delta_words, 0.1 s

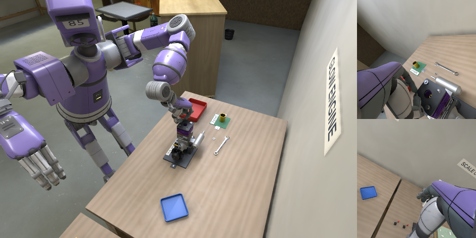R -311 411 298, 0 100 0, 79 0 -61, 96, tips 15 -12 123, 21 106 124, 4 106 125, -13 107 122. L 16 637 684, 0 100 0, -79 0 -62, 5, tips 18 -32 105, 18 -59 108, 7 -45 63, -10 -43 56. Base. Camera 796, 0 68 74, 100 1 0

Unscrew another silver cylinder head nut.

R right 0 L right 1 away 1 cw 28 open 1t500499501i500498500m500501505r500502505 B500500500
